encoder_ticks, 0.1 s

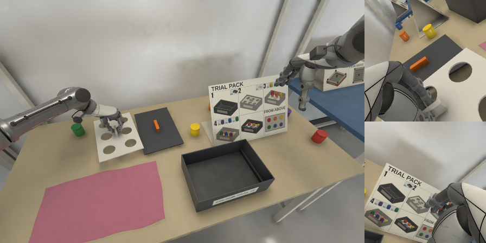R joints 50 82 -21 115 -104 86 -138, 547 -329 379, 0 0 -100, 100 0 0, 104, tips 9 -10 133, 25 112 135, 7 113 135, -11 113 131. L joints 51 56 -53 82 99 -56 -44, 699 301 80, -1 0 -100, -39 92 0, 5, tips 17 -38 134, 25 -60 135, 7 -60 135, -11 -46 61. Torso joints 803. Base. Head -1 44. Camera 139 -2 666, 72 -2 -69, -2 -100 0
2618,2982,1807,3354,866,3027,476,104,9,-10,133,25,112,135,7,113,135,-11,113,131,2630,2689,1440,2977,3176,1410,1551,5,17,-38,134,25,-60,135,7,-60,135,-11,-46,61,803,0,0,2048,2032,2546

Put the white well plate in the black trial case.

2617,2984,1809,3355,867,3027,476,104,9,-10,133,25,112,135,7,113,135,-11,113,131,2629,2695,1433,3009,3155,1426,1597,0,18,-53,128,24,-53,132,6,-52,132,-11,-47,60,803,0,0,2048,2032,2546
